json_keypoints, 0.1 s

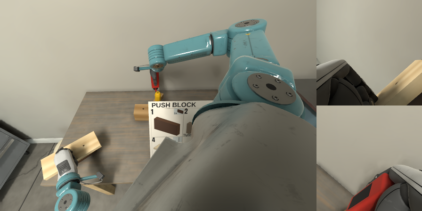R 419 -508 194, 0 -1 -100, 57 -82 1, 35, tips 12 23 124, 24 71 125, 6 74 125. L 507 -13 94, 68 -19 -71, -68 19 -71, 0, tips 21 -44 81, 17 -48 125, 6 -43 74. Base. Head -55 49. Camera 89 -63 629, 37 -54 -76, -82 -57 0
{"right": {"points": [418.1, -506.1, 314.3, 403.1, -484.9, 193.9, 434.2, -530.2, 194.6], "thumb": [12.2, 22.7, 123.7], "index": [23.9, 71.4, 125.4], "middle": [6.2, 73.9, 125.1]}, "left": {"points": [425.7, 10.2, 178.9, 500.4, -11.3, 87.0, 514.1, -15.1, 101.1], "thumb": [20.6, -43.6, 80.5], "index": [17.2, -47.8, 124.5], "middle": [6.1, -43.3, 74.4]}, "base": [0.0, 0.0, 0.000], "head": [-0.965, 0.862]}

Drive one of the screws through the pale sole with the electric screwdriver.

{"right": {"points": [418.6, -506.4, 333.3, 407.3, -491.0, 213.2, 429.8, -523.9, 213.4], "thumb": [20.2, 68.7, 101.7], "index": [19.9, 38.4, 111.5], "middle": [4.5, 54.4, 118.1]}, "left": {"points": [426.8, 10.3, 171.1, 500.5, -10.4, 78.1, 514.3, -14.3, 92.1], "thumb": [20.4, -44.3, 80.1], "index": [18.2, -41.5, 122.4], "middle": [6.1, -43.1, 74.2]}}
